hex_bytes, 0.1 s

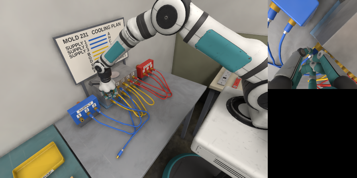R -209 550 607, -8 99 11, 81 0 59, 14, tips 0 -10 147, -14 4 119, 7 14 149, -9 16 150, 20 7 91. Base. Camera 678, -6 63 77, 100 9 0

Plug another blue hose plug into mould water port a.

8007F97FD800800800FFB800800800800800800800800800800800800800800800800800800
